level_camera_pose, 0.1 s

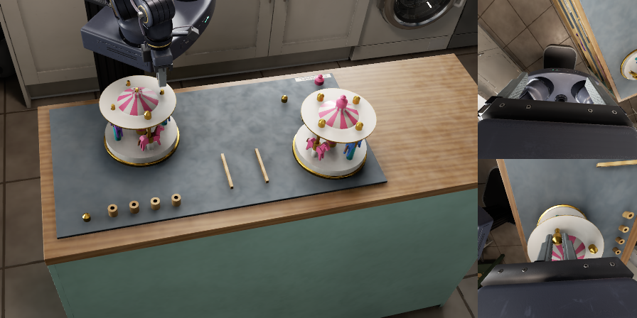R -148 1063 1164, 0 100 1, 27 0 -96, 18. L 70 853 1595, 0 100 0, -43 0 -90, 110. Base. Camera 1276, 4 76 64, 100 -6 0
R463766541500600501527500404018 L517713649500600500457500410110 B500500500

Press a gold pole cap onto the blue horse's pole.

R463767541500600500527500404000
